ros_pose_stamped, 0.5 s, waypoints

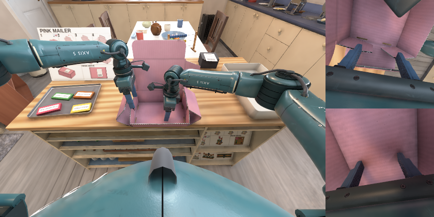R 495 -17 816, 0 13 -99, 100 1 0, 76. L 497 131 898, -14 -11 -98, -99 -5 15, 77. Base. Head 0 48. Camera 106 0 1274, 67 0 -74, 0 -100 0
right_pose: {position: {x: 0.4953, y: -0.0170, z: 0.8158}, orientation: {x: -0.702, y: -0.709, z: -0.044, w: 0.045}}
right_gripper: {position: 0.0762}
left_pose: {position: {x: 0.4974, y: 0.1307, z: 0.8982}, orientation: {x: 0.725, y: -0.683, z: -0.012, w: 0.090}}
left_gripper: {position: 0.0771}
base: {forward: 0.0000, left: 0.0000, turn_left: 0.000}
head: {pan: -0.001, tilt: 0.839}

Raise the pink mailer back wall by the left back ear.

right_pose: {position: {x: 0.4964, y: -0.0170, z: 0.8057}, orientation: {x: -0.702, y: -0.709, z: -0.043, w: 0.048}}
right_gripper: {position: 0.0765}
left_pose: {position: {x: 0.4958, y: 0.1273, z: 0.8837}, orientation: {x: 0.708, y: -0.704, z: 0.029, w: 0.049}}
left_gripper: {position: 0.0813}
base: {forward: 0.0001, left: 0.0000, turn_left: 0.000}
